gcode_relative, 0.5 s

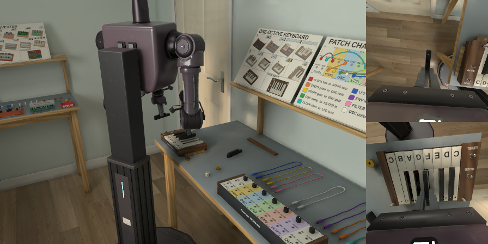R 338 -29 72, 0 0 -100, 52 86 0, 10. L 436 226 107, 12 0 -99, -50 -86 -6, 10. Base. Camera -1081 -955 804, 77 52 -37, 55 -84 -4

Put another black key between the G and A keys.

T1 G91 G1 X1.7 Y0.7 Z-4.4 A0.0 B0.1 C-0.5 S0.0
T2 G91 G1 X0.0 Y0.0 Z0.0 A0.0 B0.0 C0.0 S0.1
